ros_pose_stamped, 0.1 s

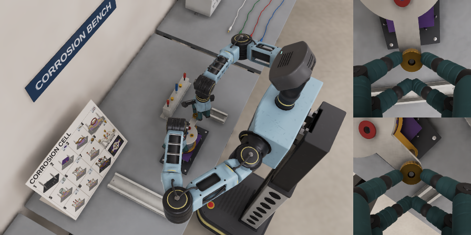R 350 18 1014, 0 0 -100, 77 -64 0, 19, tips 18 -18 130, 19 17 131, -19 4 126, -19 -5 126. L 345 236 1013, 0 0 -100, -100 5 0, 18, tips 18 17 130, 19 -18 131, -19 -5 126, -19 5 126. Base. Camera 49 750 2329, 25 -43 -87, -84 -54 3
right_pose: {position: {x: 0.3501, y: 0.0185, z: 1.0139}, orientation: {x: -0.905, y: -0.426, z: 0.001, w: 0.000}}
right_gripper: {position: 0.0185}
right_thumb: {thumb_x: 0.0182, thumb_y: -0.0180, thumb_z: 0.1299}
right_index: {index_x: 0.0186, index_y: 0.0168, index_z: 0.1308}
right_middle: {middle_x: -0.0186, middle_y: 0.0041, middle_z: 0.1258}
right_ring: {ring_x: -0.0186, ring_y: -0.0052, ring_z: 0.1260}
left_pose: {position: {x: 0.3453, y: 0.2364, z: 1.0133}, orientation: {x: -0.688, y: 0.726, z: 0.000, w: 0.001}}
left_gripper: {position: 0.0182}
left_thumb: {thumb_x: 0.0183, thumb_y: 0.0166, thumb_z: 0.1299}
left_index: {index_x: 0.0186, index_y: -0.0178, index_z: 0.1307}
left_middle: {middle_x: -0.0186, middle_y: -0.0047, middle_z: 0.1260}
left_ring: {ring_x: -0.0186, ring_y: 0.0046, ring_z: 0.1258}
base: {forward: 0.0000, left: 0.0000, turn_left: 0.000}

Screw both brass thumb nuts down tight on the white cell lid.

right_pose: {position: {x: 0.3490, y: 0.0210, z: 1.0144}, orientation: {x: -0.931, y: -0.365, z: 0.001, w: 0.001}}
right_gripper: {position: 0.0040}
right_thumb: {thumb_x: 0.0191, thumb_y: 0.0151, thumb_z: 0.1108}
right_index: {index_x: 0.0176, index_y: -0.0292, index_z: 0.0948}
right_middle: {middle_x: -0.0186, middle_y: -0.0270, middle_z: 0.1006}
right_ring: {ring_x: -0.0186, ring_y: 0.0263, ring_z: 0.1008}
left_pose: {position: {x: 0.3495, y: 0.2383, z: 1.0148}, orientation: {x: -0.632, y: 0.775, z: 0.000, w: 0.000}}
left_gripper: {position: 0.0033}
left_thumb: {thumb_x: 0.0179, thumb_y: -0.0154, thumb_z: 0.1118}
left_index: {index_x: 0.0196, index_y: 0.0280, index_z: 0.0948}
left_middle: {middle_x: -0.0186, middle_y: 0.0263, middle_z: 0.1009}
left_ring: {ring_x: -0.0186, ring_y: -0.0264, ring_z: 0.1008}
base: {forward: -0.0001, left: 0.0001, turn_left: 0.000}
